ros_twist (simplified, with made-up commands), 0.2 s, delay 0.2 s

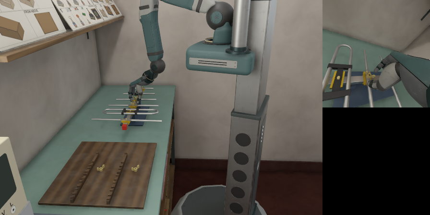R 493 30 109, 10 19 -98, 97 -24 5, 17, tips 15 24 124, 15 70 125, 6 43 69. Base. Camera -258 1147 623, 43 -82 -39, -89 -46 -3

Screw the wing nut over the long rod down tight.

twist: {linear: {x: -0.045, y: -0.020, z: 0.001}, angular: {x: -0.74, y: 0.36, z: 0.98}}
gripper: {position: 0.018}
thumb: {thumb_x: 0.000, thumb_y: 0.000, thumb_z: 0.000}
index: {index_x: 0.000, index_y: 0.000, index_z: 0.000}
middle: {middle_x: 0.000, middle_y: 0.000, middle_z: 0.006}
cmd_vel: {linear: {x: 0.000, y: 0.000}, angular: {z: 0.00}}
